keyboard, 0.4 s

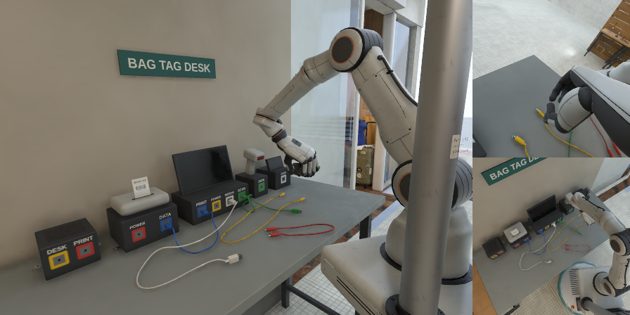R 259 309 1023, 8 96 25, 89 5 -46, 0, tips 25 53 154, 26 80 156, 8 62 106, -14 57 94, -30 56 85. Base. Camera 1268, -1 20 98, 100 5 0

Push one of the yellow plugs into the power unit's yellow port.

> a1 f8 w1 k6 e21 j3 index 1 0 0
